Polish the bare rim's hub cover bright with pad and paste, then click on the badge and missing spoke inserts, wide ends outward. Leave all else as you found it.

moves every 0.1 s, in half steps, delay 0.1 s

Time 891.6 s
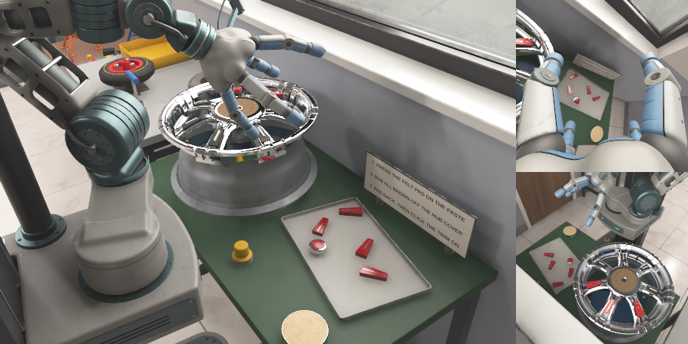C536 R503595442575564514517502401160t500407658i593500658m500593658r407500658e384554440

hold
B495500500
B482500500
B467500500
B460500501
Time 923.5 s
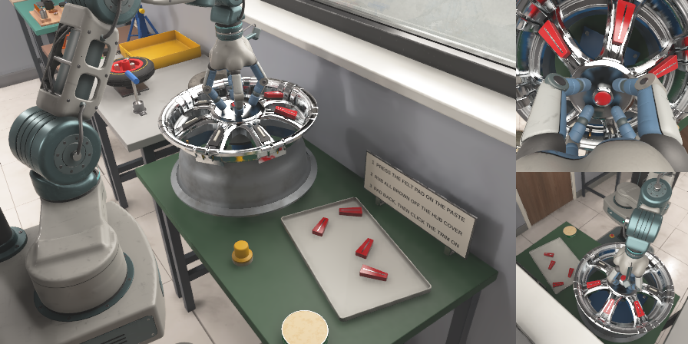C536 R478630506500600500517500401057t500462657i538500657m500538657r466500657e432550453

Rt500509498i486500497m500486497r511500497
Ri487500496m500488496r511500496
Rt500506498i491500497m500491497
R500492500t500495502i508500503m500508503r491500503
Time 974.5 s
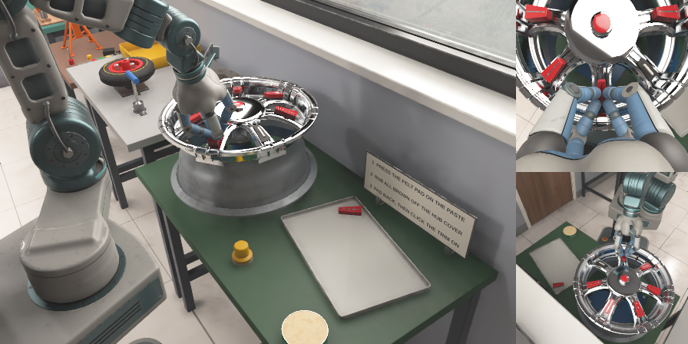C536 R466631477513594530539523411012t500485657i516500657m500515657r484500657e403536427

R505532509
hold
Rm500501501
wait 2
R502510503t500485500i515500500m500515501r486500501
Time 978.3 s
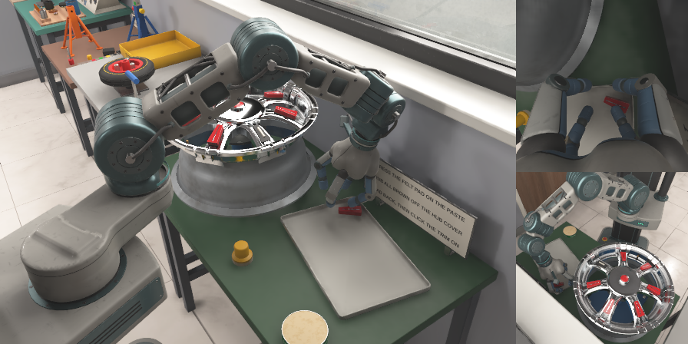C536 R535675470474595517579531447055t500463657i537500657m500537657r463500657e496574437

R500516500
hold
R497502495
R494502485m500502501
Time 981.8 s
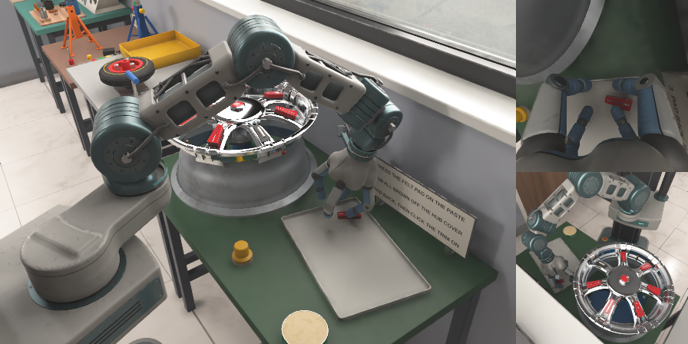C536 R533677465475595517579530447055t500463657i537500657m500537658r463500657e495573435

R505476488497504495500
R502478480491512489500m500498500e465476507
R504488484483522482500m500495499
R515494489477530476500
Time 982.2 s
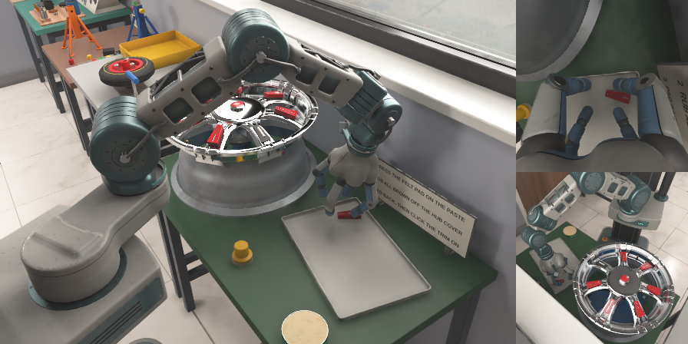C536 R533673462479597515578526444062t500462657i538500657m500544658r462500657e491569435

R519498493476532475500m500496499
R521500497480530477500
R516500500486522485500
R510500501493510492500
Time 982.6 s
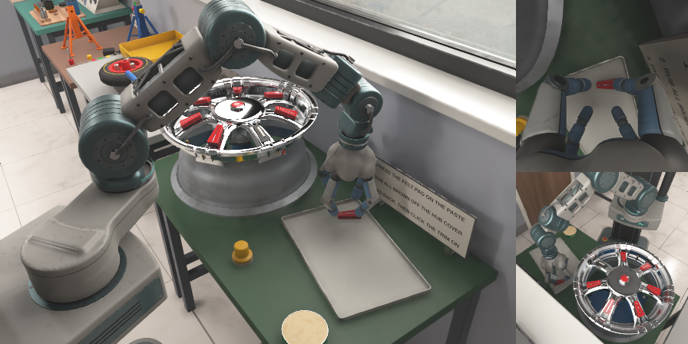C536 R537673460497600503566505425057t500462657i538500657m500539657r462500657e483566441

hold
R500500500
hold
R498502501500498500500i499500500m500499500r501500500
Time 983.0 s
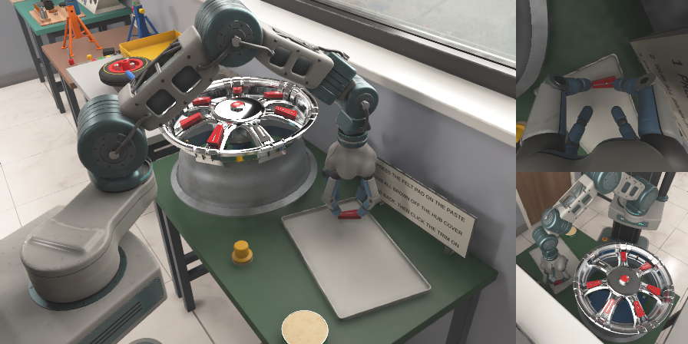C536 R539673460500600500563500423057t500462657i538500657m500538657r462500657e482566443

R501514509500488500500t500504499i493500498m500493498r507500498
R501526518500478500500t500501500i499500500m500499500r501500500
R500534516500480500500t500505499i492500498m500492498r508500498
R499534510500486500500t500499501i501500501m500501501r499500501
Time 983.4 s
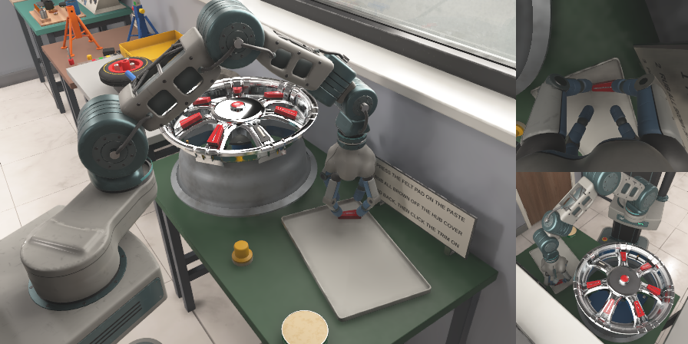C536 R539676462500600500571500429051t500464657i535500657m500535657r465500657e484569444

R499532503r498500501
R501526502
R500514500
Rm500501500
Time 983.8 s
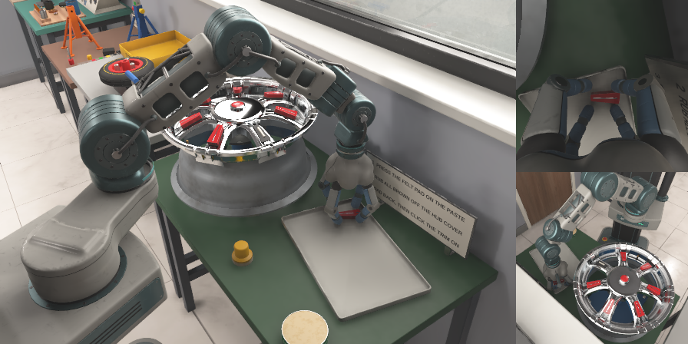C536 R538682463500600500574500432052t500464658i535500657m500535657r465500657e486572445

Ri501500500
hold
Rm500501500
Rt500512500i488500500m500489500r512500500
hold
Rt500514499i488500500m500488500r512500500
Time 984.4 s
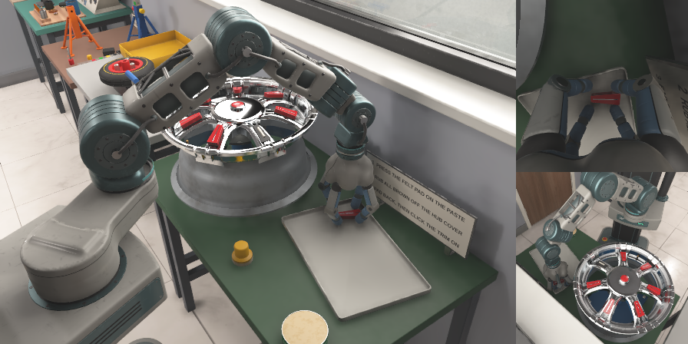C536 R538682463500600500574501432039t500470658i529500658m500529658r472500658e486572445

Rt500507499i494500500m500494500r505500500
Rt500501499i496500498m500496498r503500498
Rt500502497i491500495m500492495r506500496
Rt500504497i488500494m500489494r509500495
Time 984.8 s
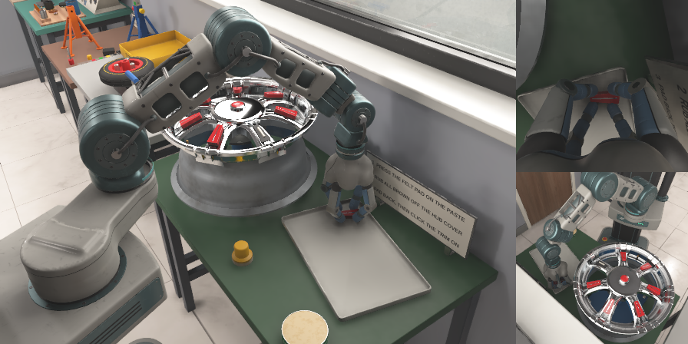C536 R539682463500600500574500432030t500477656i527500658m500526657r477500656e485572445

Rr507500496
R499490498t500502499i489500495
R499468498t500502499
R498446497502506499500r505500498
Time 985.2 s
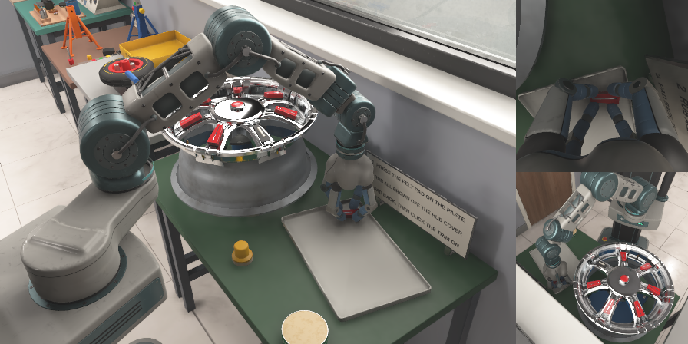C536 R538681463500600500573500432028t500478655i526500657m500525657r479500655e485571445

R491438489506518499500r504500498
R483428480511532498500
R472410472516546500500
R466394474519556501500
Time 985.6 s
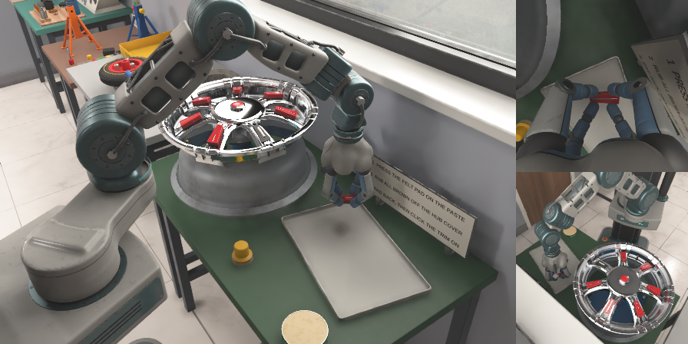C536 R535664459502600507557505418028t500478655i526500657m500525657r479500655e476559439

R465384479521560504500
R462380487518558508500
R457380497516556511500
R448386510515552514500
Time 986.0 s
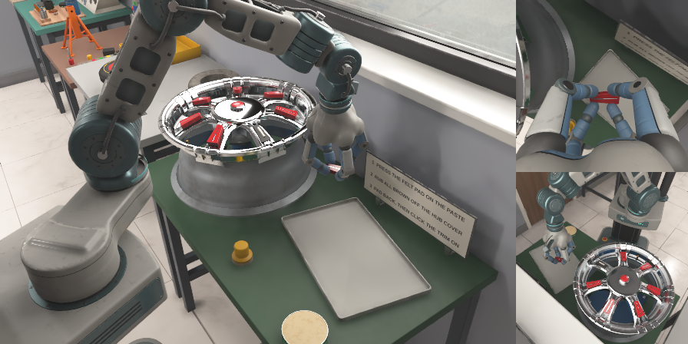C536 R527639457505598519518518403028t500478655i526500657m500525657r479500655e461546432

R437398519512548516500
R423418531509540520500m501490496
R407446547508534525500m501490496
R402476558506526526500m501490496
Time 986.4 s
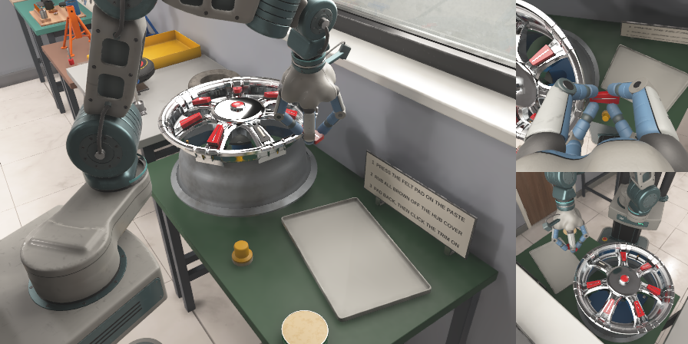C536 R514623462501597525489525404028t500478655i526500657m500525657r479500655e450541430

R402502562504518526500m501490496
R413518558502512524500m501490496
R431522545500508521500
R454516529501504513500
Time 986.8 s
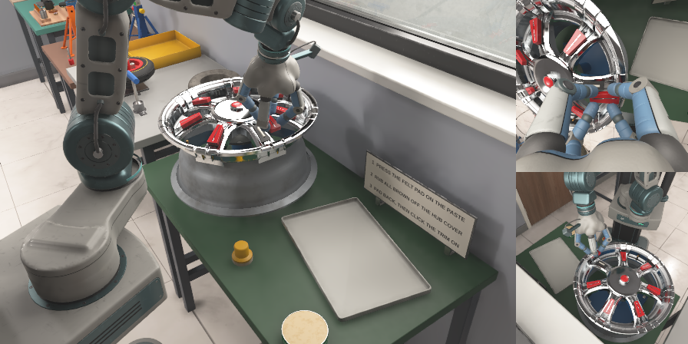C536 R493624475487595528472523407028t500478655i526500657m500525657r479500655e441539432

Rm501490495
R495502503m501490495
Rm501490496
Rm501490496
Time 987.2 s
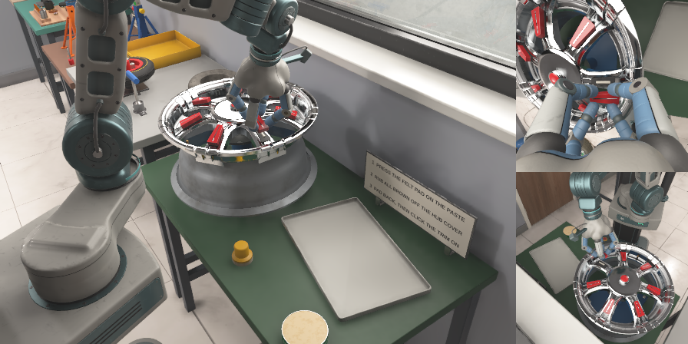C536 R490625477485595528471523407028t500478655i526500657m500525656r479500655e441539433

R503502501m501490496
R507508508500502500500m501490496
R512518516501504502500m501490496r504500499
R511526519m501490496
R506528515500502500500m501490496
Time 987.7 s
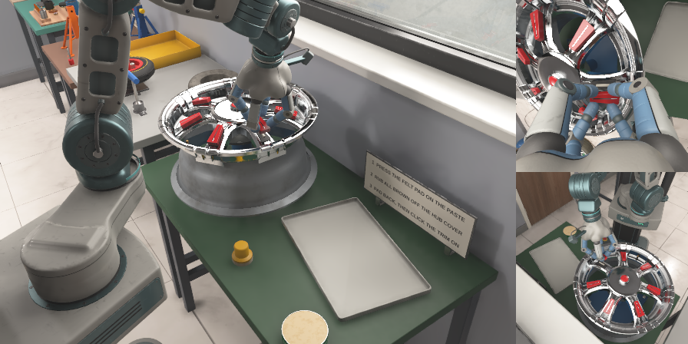C536 R492628479484594529469523408028t500478655i526500657m500525656r479500655e445540434

R502522511m501490496
R497516506m501490496
R498512504m501490496
R498508504m501490496
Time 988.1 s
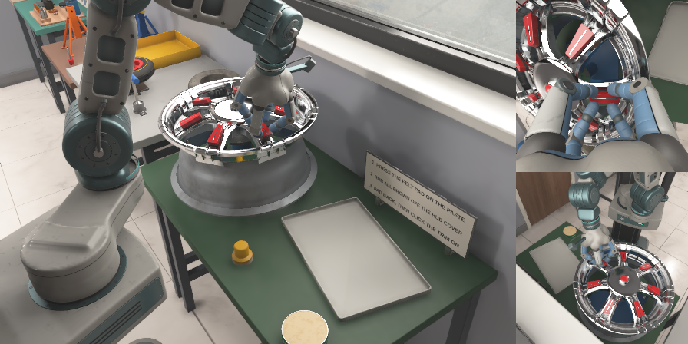C536 R492632481485595529469523408028t500478655i526500657m500525656r479500655e445541435

R499506503m501490496
R500502500t500501500i490501496m501492497r502501499
Rt500499501i492501497m501494498r501501500
Rm501494498
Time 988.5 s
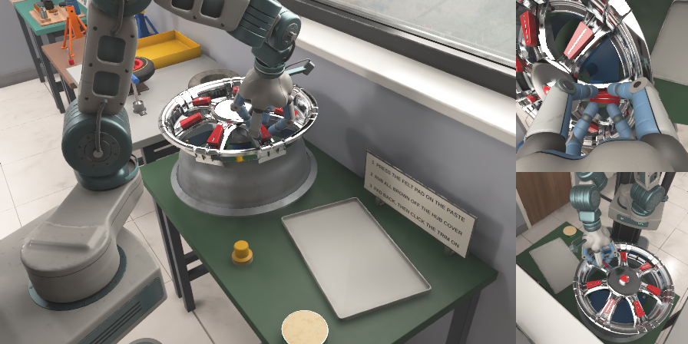C536 R492633481485595529468523408028t500478655i526500657m500526656r479500656e445541435

Ri492501497m501493498
Ri496500499m501497499r501500500
Ri499500500m500500499
Rt500498500i502500500m500502500r498500500
Rt500496500i504500500m500504500r496500500
Rt500491500i507500499m500508500r490500500
Rt500491501i508500500m500509501r489500501
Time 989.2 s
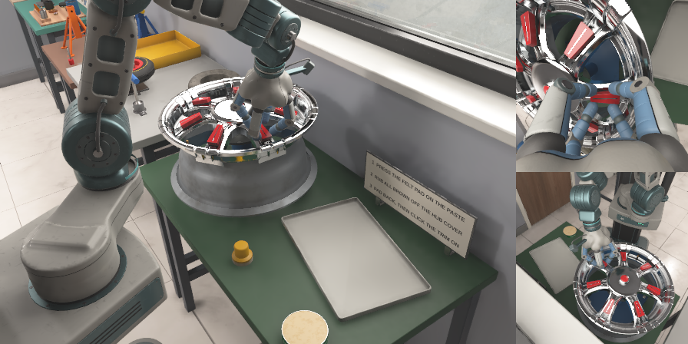C536 R492633481485595529469523408036t500474656i529500657m500529657r476500656e445541435

Ri505500500m500505500
Ri502500500
Rt500498500m500499500
Rt500499500
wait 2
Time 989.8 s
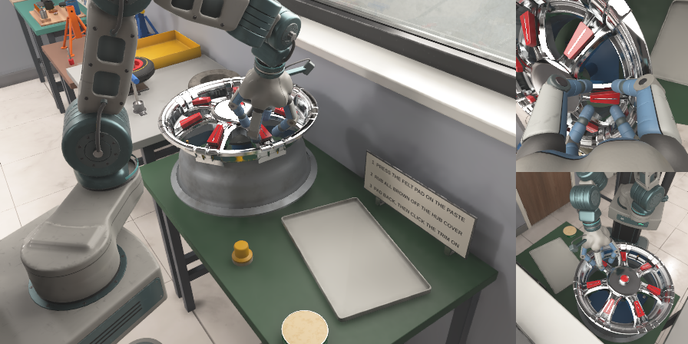C536 R492633481485595529468523408050t500466657i535500657m500535657r466500657e445541435

R502490496
R505482493
R506486490
R505494488
R504498491
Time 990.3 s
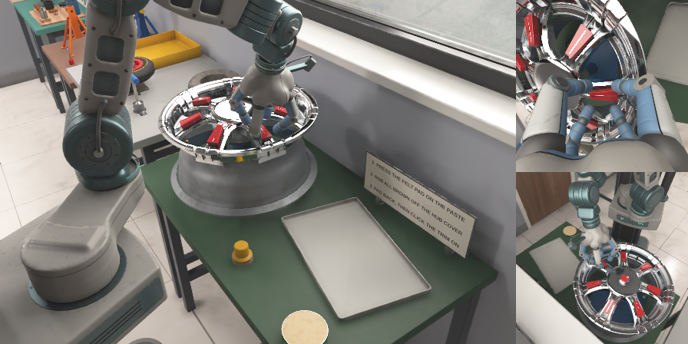C536 R493631480485595529468523408049t500466657i535500657m500534657r466500657e445540434

hold
hold
hold
Rt500511500i489500500m500489500r511500500
hold
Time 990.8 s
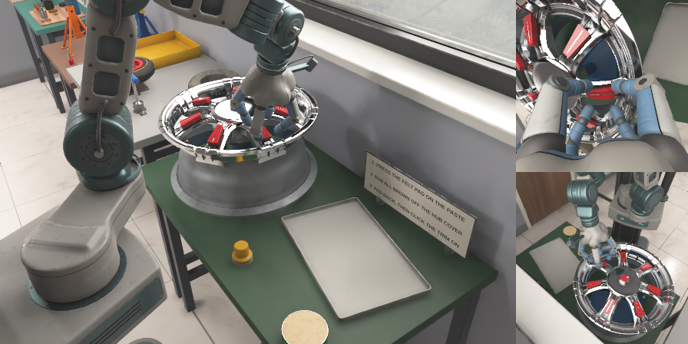C536 R493630479485595529468523408049t500466657i535500657m500534657r466500657e445540434

Rt500511500i489500500m500488500r511500500
Rt500511500i489500500m500488500r511500500
Rt500501500i498500499m500497499r502500499
Rt500506498i490500496m500490496r510500496
